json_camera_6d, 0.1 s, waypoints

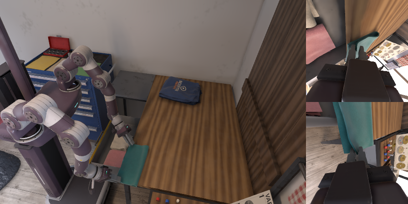R -201 436 1091, 70 47 54, 72 -44 -54, 13. L -145 274 1291, 53 85 3, 72 -43 -54, 13. Base. Camera 1865, 3 -77 -64
{"right": {"position": [-0.201, 0.436, 1.091], "rotation": [0.011, -0.766, 0.642, 0.715, -0.443, -0.541], "gripper": 0.013}, "left": {"position": [-0.145, 0.274, 1.291], "rotation": [0.448, -0.304, 0.841, 0.722, -0.431, -0.541], "gripper": 0.013}, "base": [0.000, 0.000, 0.000]}

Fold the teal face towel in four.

{"right": {"position": [-0.198, 0.434, 1.090], "rotation": [0.011, -0.766, 0.643, 0.714, -0.444, -0.541], "gripper": 0.007}, "left": {"position": [-0.143, 0.273, 1.289], "rotation": [0.450, -0.297, 0.842, 0.726, -0.428, -0.539], "gripper": 0.007}, "base": [0.000, -0.001, 0.000]}
